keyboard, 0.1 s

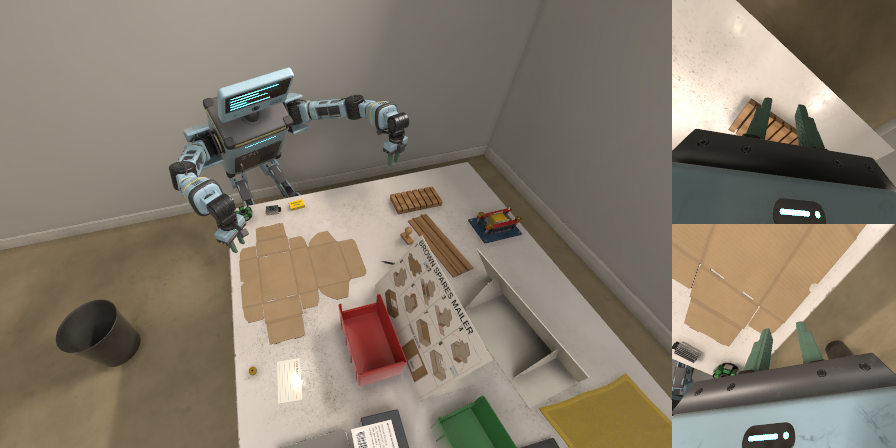R -403 954 733, 0 100 0, -41 0 -91, 34. L 240 959 1220, 0 100 0, 76 0 65, 34. Base. Camera 1107, -2 75 66, 100 3 0

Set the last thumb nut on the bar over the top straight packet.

B -1 -16 -0.6
